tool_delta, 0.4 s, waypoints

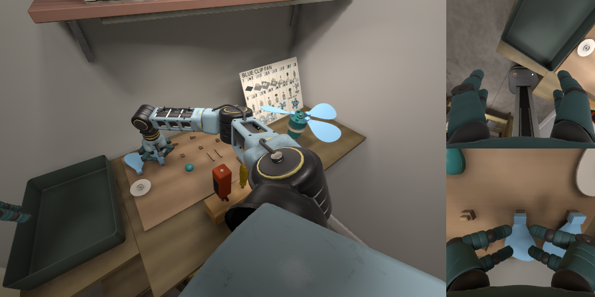R -273 555 506, -9 99 13, -84 0 -55, 21, tips 19 -19 109, 19 19 109, -19 19 109, -19 -19 109. L -424 325 91, 0 100 0, 47 0 88, 112, tips 19 66 131, 19 -66 131, -19 -66 131, -19 66 131. Base. Head -62 45. Camera 1403, 0 71 71, 100 0 0

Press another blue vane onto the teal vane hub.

R501499523500500501501t500499500i500499500m500500500r500500500 L500500500 B500500500
